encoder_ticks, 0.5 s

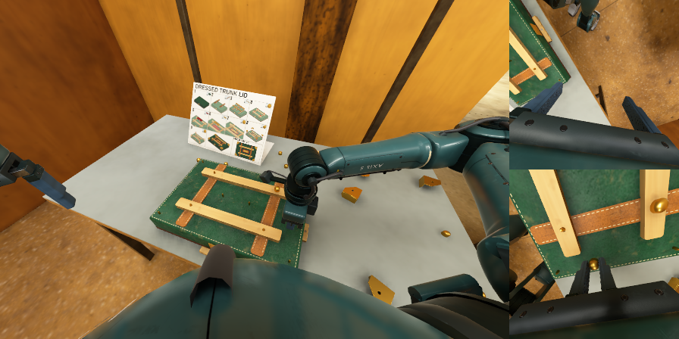R joints 84 47 -99 131 -101 84 24, 318 -154 115, -1 -2 -100, 87 -49 0, 18. L joints 144 81 -121 128 -70 102 -113, 310 331 304, 1 0 -100, -34 94 0, 110. Torso joints 417. Base. Head -10 45. Camera 109 -14 547, 70 -12 -71, -17 -98 0
3003,2588,923,3538,895,3000,2322,18,3685,2966,670,3507,1249,3212,763,110,417,0,0,2048,1934,2561

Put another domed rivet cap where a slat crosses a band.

3023,2407,949,3475,934,3026,2435,0,3689,2964,673,3503,1254,3216,762,110,413,0,0,2048,1935,2560
